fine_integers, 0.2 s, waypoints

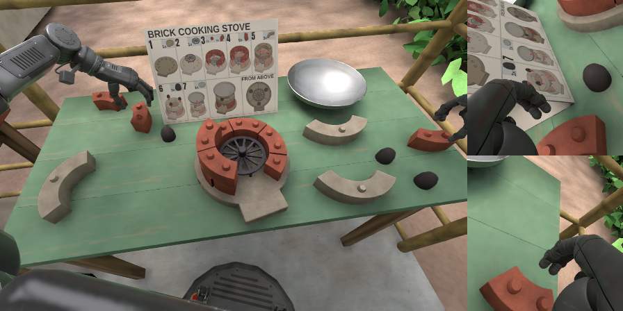R 619 -489 886, 0 0 -100, 100 7 0, 64, tips 15 7 124, 24 86 126, 6 86 125, -10 40 66, -21 39 60. L 548 430 885, 0 0 -100, -42 91 0, 64, tips 15 -7 124, 24 -86 125, 7 -86 125, -10 -40 65, -22 -39 59. Base. Head 11 52. Camera 98 15 1343, 56 12 -82, 20 -98 -1
61873,-48947,88556,-21377,-23008,34,6413,1507,716,12443,2400,8633,12560,641,8625,12538,-983,4036,6581,-2126,3910,5992,54777,42975,88511,-6793,30630,-40,6413,1546,-712,12448,2395,-8619,12534,688,-8632,12517,-962,-4009,6547,-2161,-3927,5905,0,0,0,2001,8993

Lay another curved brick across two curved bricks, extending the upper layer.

61871,-48957,88554,-21379,-23006,32,6414,1515,694,12448,2393,8616,12553,636,8611,12537,-994,4009,6554,-2169,3965,5930,54660,42927,86206,-6943,30692,-33,5782,1546,-1112,12448,2395,-8219,12534,588,-8232,12517,-963,-4012,6530,-2142,-3933,5838,0,-21,0,1995,8993
